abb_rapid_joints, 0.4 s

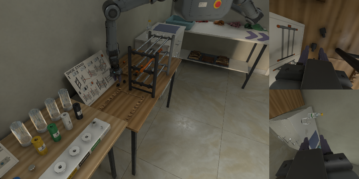R joints 2 55 -2 121 -48 -13 -28, 520 -253 468, 67 55 -50, 37 34 87, 40. L joints -26 78 -56 83 0 2 48, 91 557 67, 14 -10 -98, -59 -81 0, 36. Torso joints 625. Base. Camera -1055 631 862, 77 -15 -62, -19 -98 0
T_ROB_R: MoveAbsJ [2.3,54.9,-1.9,120.6,-47.8,-12.6,-28.3], vmax, fine, tool0;
T_ROB_R: g_MoveTo 39.9;
T_ROB_L: MoveAbsJ [-25.8,77.6,-55.7,83.4,-0.3,2.2,47.6], vmax, fine, tool0;
T_ROB_L: g_MoveTo 35.8;
Set_torso [624.7];
Set_base [0.0,0.0,0.0];

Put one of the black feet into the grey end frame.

T_ROB_R: MoveAbsJ [2.3,55.0,-1.8,120.5,-47.8,-12.5,-28.3], vmax, fine, tool0;
T_ROB_L: MoveAbsJ [-23.5,74.6,-56.2,80.0,-2.4,3.3,42.6], vmax, fine, tool0;
Set_base [0.1,-0.1,0.0];
